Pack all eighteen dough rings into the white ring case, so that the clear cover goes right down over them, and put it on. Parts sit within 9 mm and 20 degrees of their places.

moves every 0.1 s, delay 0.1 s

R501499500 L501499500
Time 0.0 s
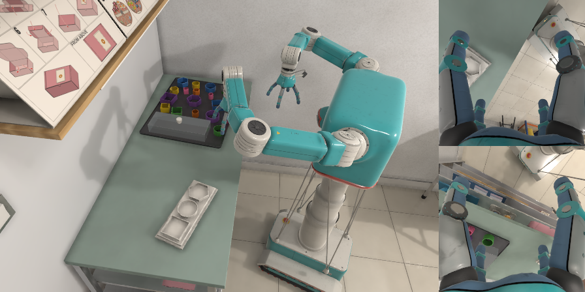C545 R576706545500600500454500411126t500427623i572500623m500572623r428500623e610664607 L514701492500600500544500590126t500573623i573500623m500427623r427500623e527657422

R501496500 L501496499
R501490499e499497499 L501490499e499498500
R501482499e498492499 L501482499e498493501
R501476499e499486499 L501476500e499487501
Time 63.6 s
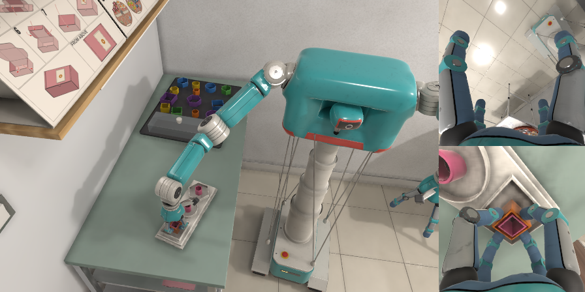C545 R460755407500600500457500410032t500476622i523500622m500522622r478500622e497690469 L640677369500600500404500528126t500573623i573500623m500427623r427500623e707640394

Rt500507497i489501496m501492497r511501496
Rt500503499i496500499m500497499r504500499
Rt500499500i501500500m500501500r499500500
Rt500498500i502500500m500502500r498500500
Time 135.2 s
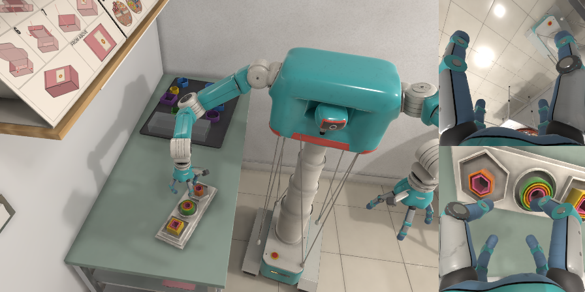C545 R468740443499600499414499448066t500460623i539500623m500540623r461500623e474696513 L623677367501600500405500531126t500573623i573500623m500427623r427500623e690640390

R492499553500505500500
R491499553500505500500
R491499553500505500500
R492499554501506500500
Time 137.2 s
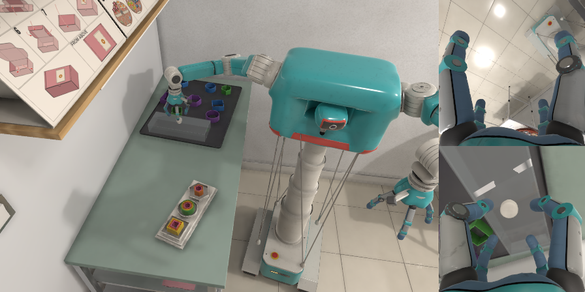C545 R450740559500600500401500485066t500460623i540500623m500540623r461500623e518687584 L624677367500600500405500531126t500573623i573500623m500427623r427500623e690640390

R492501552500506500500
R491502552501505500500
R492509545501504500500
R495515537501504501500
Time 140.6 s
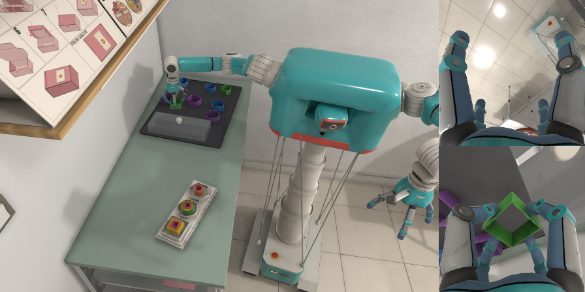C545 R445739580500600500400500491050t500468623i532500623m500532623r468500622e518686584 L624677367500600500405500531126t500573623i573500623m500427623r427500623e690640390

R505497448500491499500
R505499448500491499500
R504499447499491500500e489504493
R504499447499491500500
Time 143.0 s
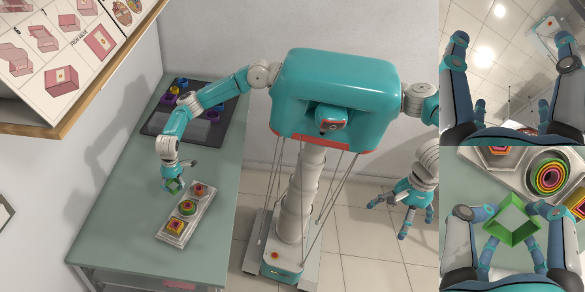C545 R457738440500600501440500420050t500468623i532500623m500532623r468500622e473694513 L623677367500600500405500531126t500573623i573500623m500427623r427500623e690640390

R506499448500491500500
R506500448500491500500
R505505453499492500500
R504510462499493501500
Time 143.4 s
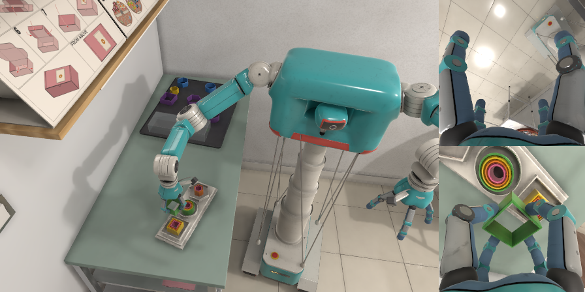C545 R459739417501600501451501413050t500468623i532500623m500532623r468500622e476693489 L623677367500600500405500531126t500573623i573500623m500427623r427500623e690640390

R503513476499495501500
R502512488
R500507497
R500501500
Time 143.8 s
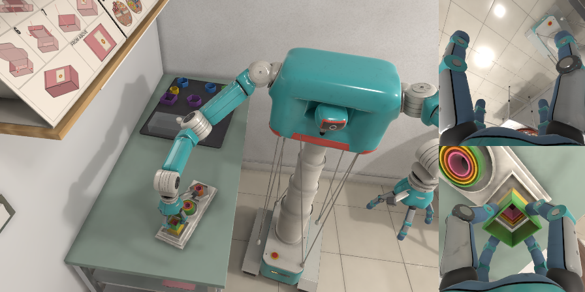C545 R460745407500600500456500410050t500468623i532500623m500532623r468500622e481692477 L623677367500600500405500531126t500573623i573500623m500427623r427500623e690640390

hold
hold
R501500501500499500500
R502503501500499499500
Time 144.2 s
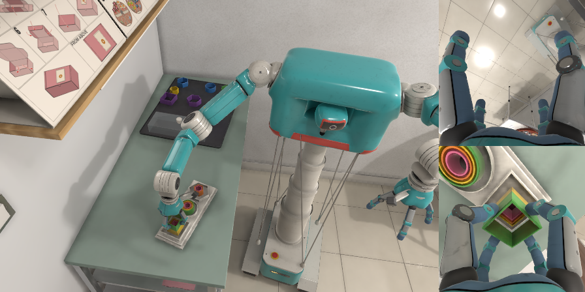C545 R460745407500600500456500410050t500468623i532500623m500532623r468500622e481693477 L623677367500600500405500531126t500573623i573500623m500427623r427500623e690640390

R502507501
R501511501
R500514502
R500514502
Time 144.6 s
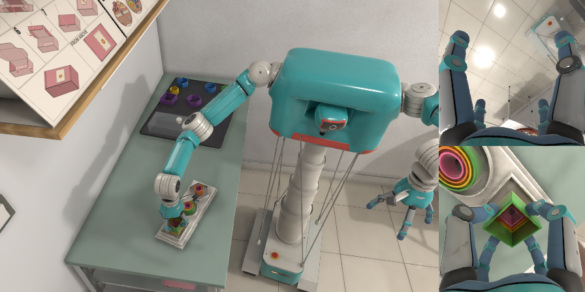C545 R461750407501600500457500410050t500468623i532500623m500532623r468500622e482694476 L623677367500600500405500531126t500573623i573500623m500427623r427500623e690640390

R501513501
R501511501
R500506501
hold
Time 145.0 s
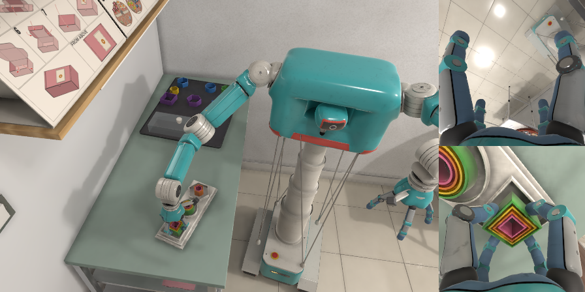C545 R461756407501600500457501410050t500468623i532500623m500532623r468500622e483696476 L623677367500600500405500531126t500573623i573500623m500427623r427500623e690640390

hold
Rt500508498i488500497m500488497r512500497
Rt500503499i496500499m500496499r504500499
R500498501t500499500i501500500m500501500r499500500
R500497501t500498500i502500500m500502500r498500500
R500490501t500497500i503500500m500503500r497500500
R500481502t500496500i504500500m500504500r496500500
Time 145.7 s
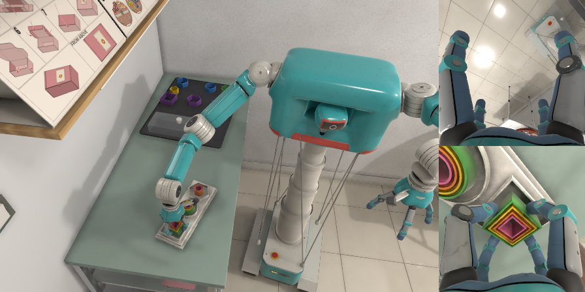C545 R461756407501600500457500410054t500466623i534500623m500534623r466500623e484696476 L623677367500600500405500531126t500573623i573500623m500427623r427500623e690640390

R501470508499501500500t500491500i509500500m500509500r491500500
R502464517499503500500t500492500
R504471532500505500500t500494500r493500500
R506482547501506500500i503500500m500503500
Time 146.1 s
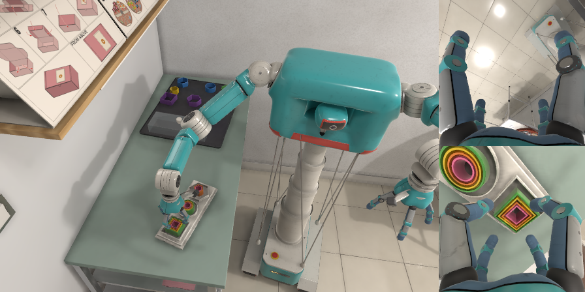C545 R461744411500600499455499411069t500459623i541500623m500541623r459500623e479694481 L623677367500600500405500531126t500573623i573500623m500427623r427500623e690640390

R507492554500507499500
R507497555500508499500
R506499555501508500500
R505499554501508500500
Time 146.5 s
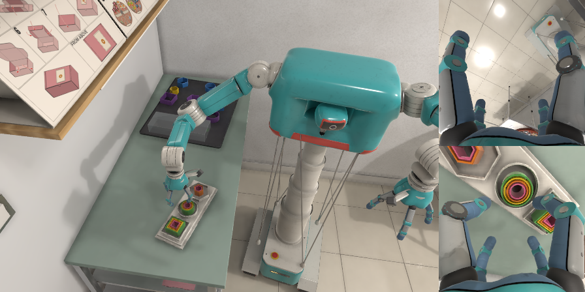C545 R464740433500600499446499416074t500456623i543500623m500543623r456500623e475697504 L623677367501600500405500531126t500573623i573500623m500427623r427500623e690640390

R505499555500508499500
R504499555500508499500
R503499556500508500500
R503499555500508500500
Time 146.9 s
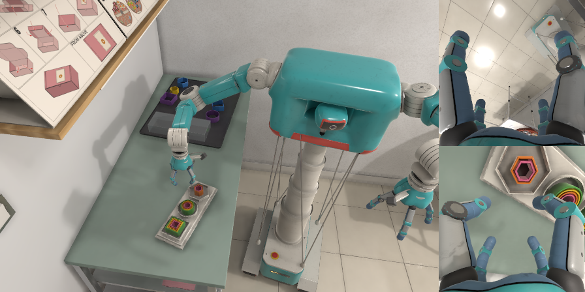C545 R466740457500600499436500423074t500456623i543500623m500544623r456500623e475695528 L623677367501600500405500531126t500573623i573500623m500427623r427500623e690640390

R502499555501508500500
R501499555501508500500
R500499555500508500500
R500499556500508500500
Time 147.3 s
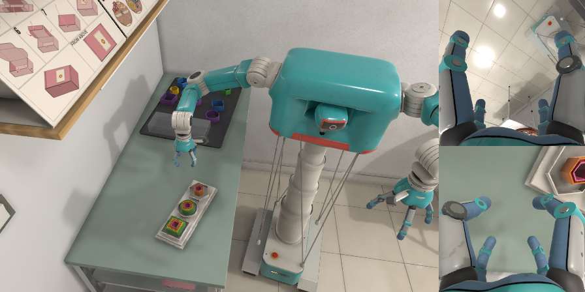C545 R467740480500600499428500431074t500456623i543500623m500544623r456500623e482691552 L623677367501600500405500531126t500573623i573500623m500427623r427500623e690640390

R500499556501508500500
R500500555501508500500
R499500555501508500500
R500499555500508500500
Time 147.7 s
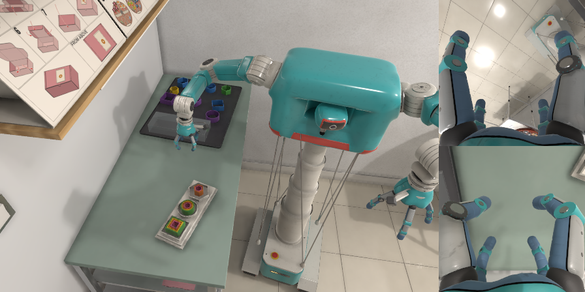C545 R467740505500600499420500440074t500456623i544500623m500544623r456500623e496686572 L623677367501600500405500531126t500573623i573500623m500427623r427500623e690640390

R504499554500508500500e545499528
R508499554501508500500e552514519
R512499554501508500500e555517514
R516499553500508500500e555514510
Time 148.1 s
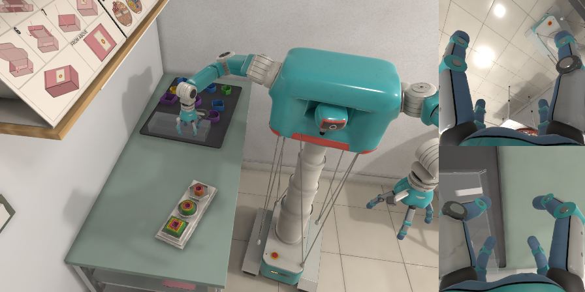C545 R468740529500600499413500451074t500456623i544500623m500544623r456500623e516686584 L623677367501600500405500531126t500573623i573500623m500427623r427500623e690640390

R519499551500508500500e554512506
R522500550501508500500e552509502
R523500549501508500500e549509497
R522499549501508500500e545510493
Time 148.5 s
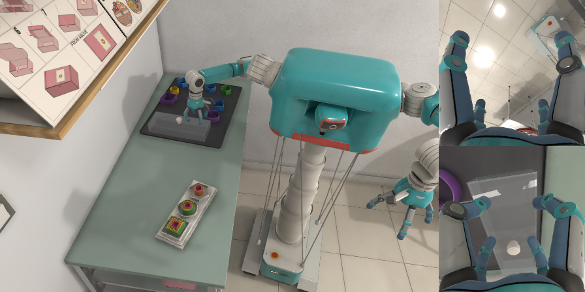C545 R476740551500600499408500462074t500456623i544500623m500544623r456500623e540691587 L623677367501600500405500531126t500573623i573500623m500427623r427500623e690640390

R522499549501508500500e540506493
R523500550500508500500e535504492
R523500550500507500500e530503492
R522499549501507500500e524504491
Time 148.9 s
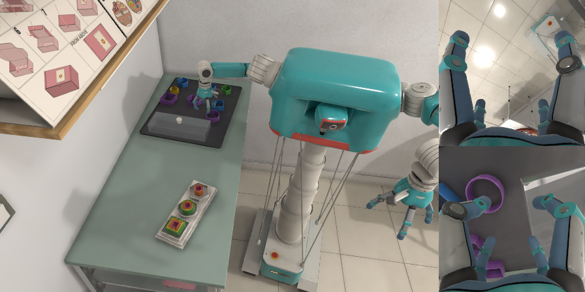C545 R486740573500600499404500473074t500456623i544500623m500544623r456500623e558694584 L623677367501600500405500531126t500573623i573500623m500427623r427500623e690640390

R522500550501508500500e518503492
R521503549500508500500e514500495
R519509544501507500500e508506493
R516514536501506500500e504508493
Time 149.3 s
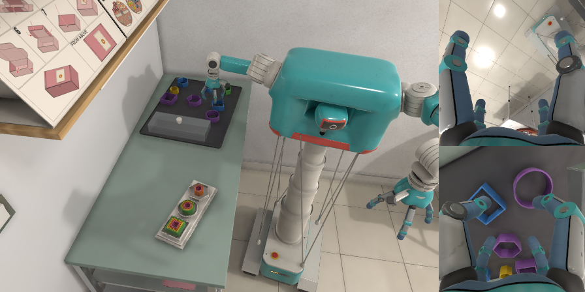C545 R496740595500600499401500485074t500456623i544500623m500544623r456500623e567694580 L623677367500600500405500531126t500573623i573500623m500427623r427500623e690640390

R509517522e501506495
R504515510501502500500
R501509503
R500502501500500500500
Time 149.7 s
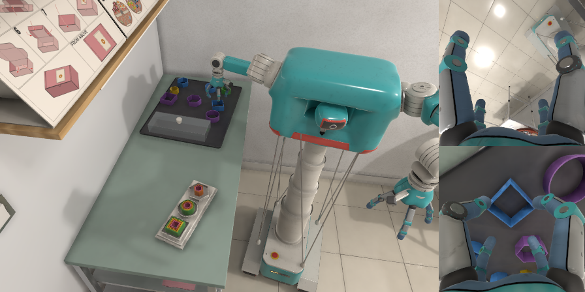C545 R501747606500600500400500491074t500456623i544500623m500544623r456500623e568697578 L623677367500600500405500531126t500573623i573500623m500427623r427500623e690640390

hold
hold
hold
hold
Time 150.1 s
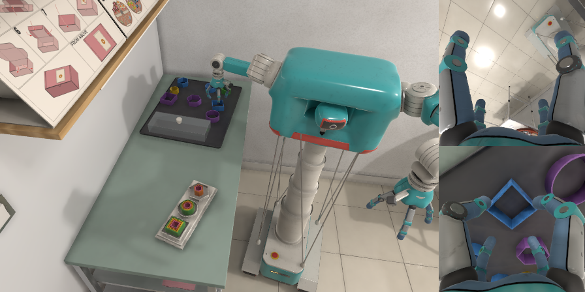C545 R501748606500600500400500491074t500456623i544500623m500544623r456500623e568697578 L623677367500600500405500531126t500573623i573500623m500427623r427500623e690640390

R500499499
hold
hold
hold
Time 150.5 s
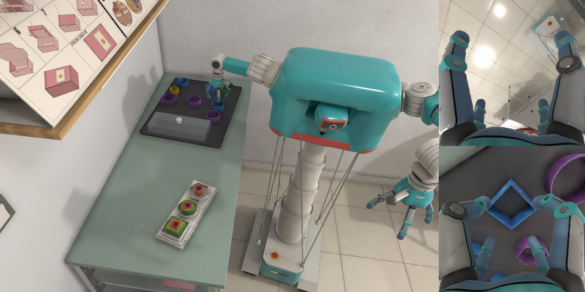C545 R501748606500600500400500491074t500456623i544500623m500544623r456500623e568697578 L623677367500600500405500531126t500573623i573500623m500427623r427500623e690640390

R500506500
R500514501
R500521501e496514492
R500524500e494519487
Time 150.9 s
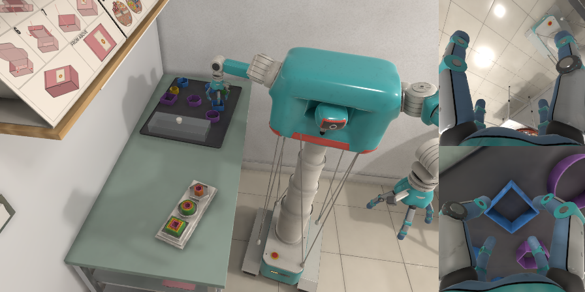C545 R501752606500600500400500491074t500456623i544500623m500544623r456500623e568699577 L623677367500600500405500531126t500573623i573500623m500427623r427500623e690640390

R500520500e495515490
R501514500
R501507500
hold
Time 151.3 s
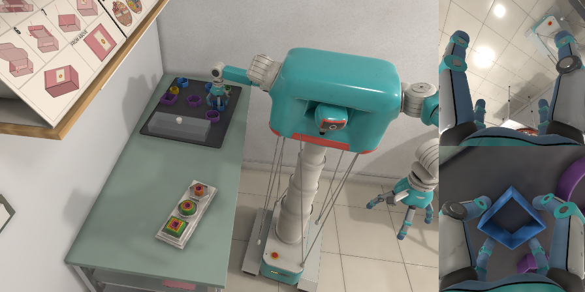C545 R501761606500600500400500491074t500456623i544500623m500544623r456500623e566705573 L623677367500600500405500531126t500573623i573500623m500427623r427500623e690640390

hold
Rt500504500i496500500m500496500r504500500
Rt500508500i493500500m500493500r508500500
Rt500504500r506500500
Rt500502500i498500500m500498500r502500500
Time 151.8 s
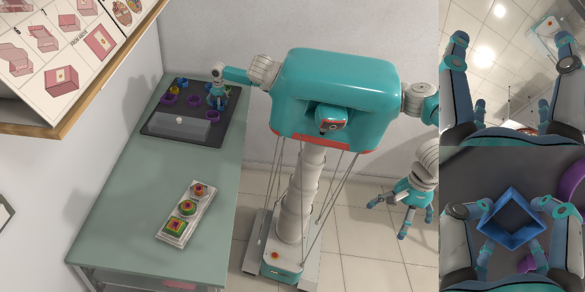C545 R501761606500600500400500491065t500461623i540500623m500540623r460500623e566705573 L623677367500600500405500531126t500573623i573500623m500427623r427500623e690640390

Rt500505500i495500500r505500500
R500498500t500505500i500500501
R500491500t500501500i499500500m500498500r501500500
R500481501t500504499i491500498m500490498r507500499
R500469501t500508498i484500496m500483497r513500497
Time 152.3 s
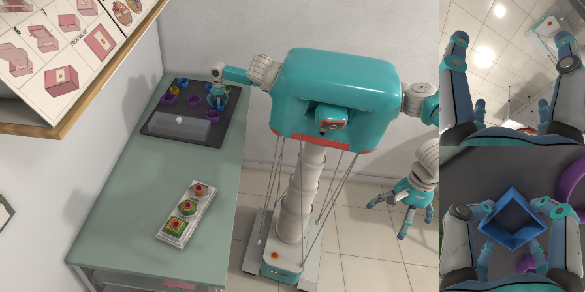C545 R501759606500600500400500490063t500463623i539500624m500539623r462500623e566704574 L623677367500600500405500531126t500573623i573500623m500427623r427500623e690640390

R499460498t500512497i482500495m500481495r518500495
R494460486500498500500m500483496
R488465473500496500500
R483478462500494500500e490504500
